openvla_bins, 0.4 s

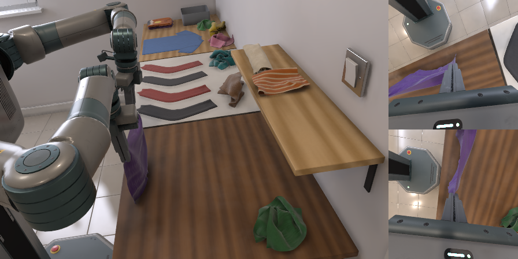R -197 78 902, 10 73 68, 99 -14 1, 2. L -219 -59 1105, -3 81 59, 17 -58 80, 2. Base. Camera 1528, -11 -82 -56

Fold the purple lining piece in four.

161 128 132 128 128 128 1 160 128 132 128 128 128 10 128 128 128
